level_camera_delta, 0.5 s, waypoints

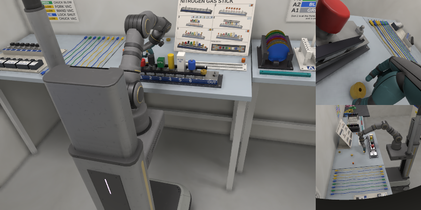R -119 629 1200, 0 100 0, -99 0 10, 26, tips 12 13 105, 13 66 106, 6 37 62. Base. Camera 1509, -6 62 79, 100 9 0

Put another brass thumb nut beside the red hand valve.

R500516500t500500500i500500500m500500500 B500500500
